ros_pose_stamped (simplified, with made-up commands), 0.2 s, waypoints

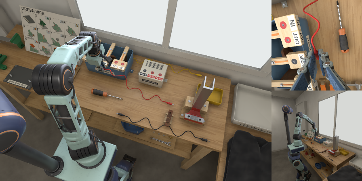R 470 117 163, 17 1 -98, -98 -7 -17, 12. Base. Camera -104 -283 1091, 46 16 -87, 31 -95 -1
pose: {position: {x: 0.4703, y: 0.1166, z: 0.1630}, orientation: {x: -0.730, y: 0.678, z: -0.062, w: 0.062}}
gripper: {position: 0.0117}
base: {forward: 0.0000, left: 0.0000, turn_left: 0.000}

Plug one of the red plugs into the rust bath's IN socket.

pose: {position: {x: 0.4871, y: 0.0987, z: 0.1840}, orientation: {x: -0.756, y: 0.634, z: -0.165, w: 0.000}}
gripper: {position: 0.0000}
base: {forward: -0.0002, left: -0.0002, turn_left: 0.000}
